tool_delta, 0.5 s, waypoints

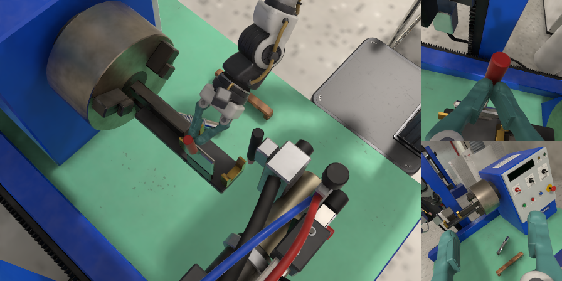R 457 601 1061, -92 7 -39, -38 18 91, 72. L -13 733 335, -56 56 -61, -74 1 68, 0. Camera 1304, 1 91 41, 100 -1 0

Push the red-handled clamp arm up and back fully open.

R500500500500500500500 L517500537499499500500
